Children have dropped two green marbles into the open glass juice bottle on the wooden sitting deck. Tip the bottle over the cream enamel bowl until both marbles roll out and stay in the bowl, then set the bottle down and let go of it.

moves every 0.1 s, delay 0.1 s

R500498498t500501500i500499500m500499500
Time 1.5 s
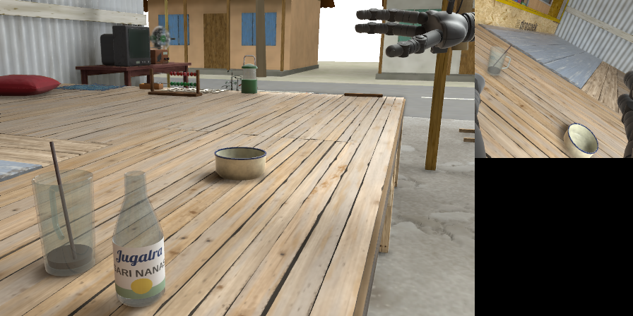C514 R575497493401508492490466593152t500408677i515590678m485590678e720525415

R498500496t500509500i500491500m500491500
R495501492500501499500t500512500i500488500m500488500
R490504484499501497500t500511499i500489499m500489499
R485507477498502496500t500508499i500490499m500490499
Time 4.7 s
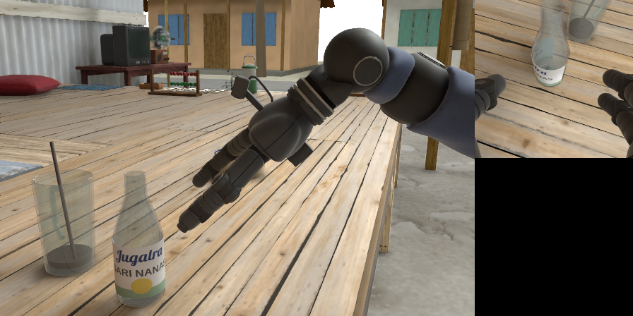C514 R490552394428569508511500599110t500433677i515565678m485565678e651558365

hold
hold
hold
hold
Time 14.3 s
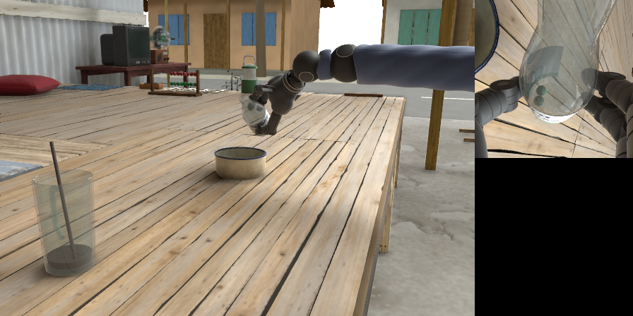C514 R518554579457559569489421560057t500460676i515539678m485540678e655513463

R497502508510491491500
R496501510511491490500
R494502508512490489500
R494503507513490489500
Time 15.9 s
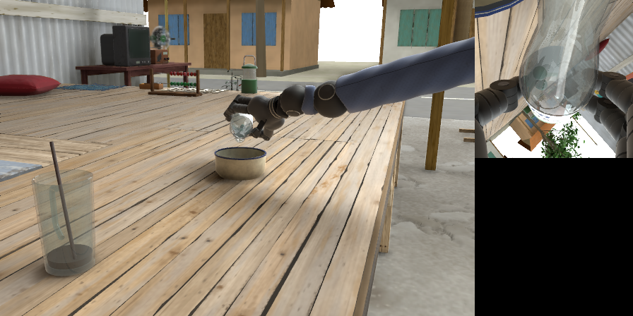C514 R506560587451534580429431486057t500460676i515539678m485540678e649498475

R493494496510496492500
R493494495510497492500
R492493494510497493500
R492492494510497493500e490495503
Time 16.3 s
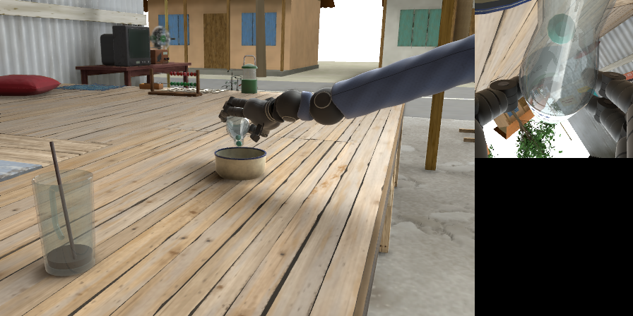C514 R503558585450528582423442472057t500460676i515539678m485540678e646497476

R493491494510497493500
R494492494509497493500
R494494494508498494500
R495493495507499495500
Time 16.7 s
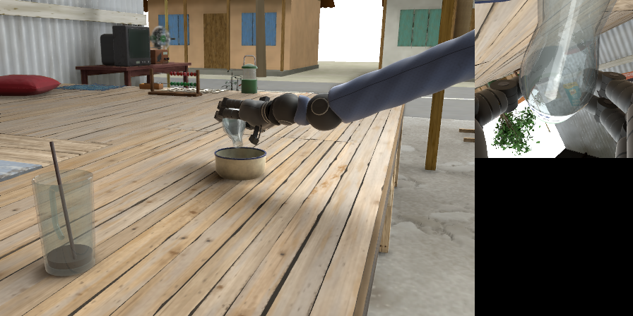C514 R500555583449521583419455462057t500460676i515539678m485540678e643495477

R496495495506499497500
R498496497504499498500
hold
R500497499
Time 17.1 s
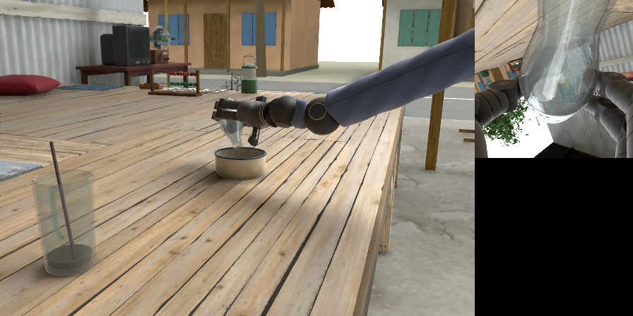C514 R499554582448518584418462457057t500460676i515539678m485540678e641494477

hold
R500497498
hold
hold
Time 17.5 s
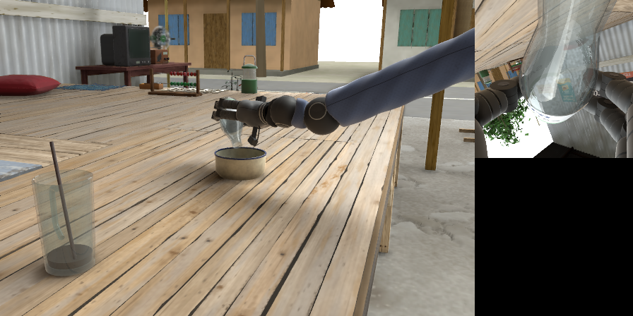C514 R498554582448518584418462457057t500460676i515539678m485540678e641494477

hold
hold
hold
Rt500522495m500480495
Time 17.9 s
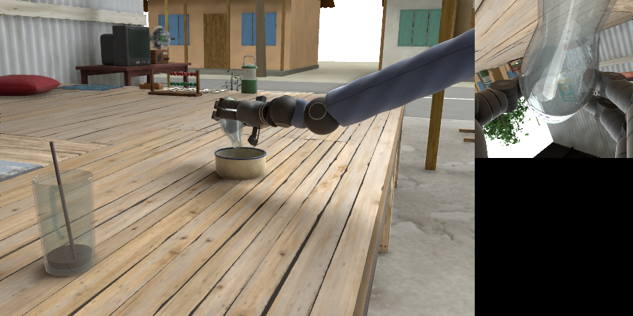C514 R499554582448518584418462457057t500460676i515539678m485540678e641494477

hold
hold
hold
hold
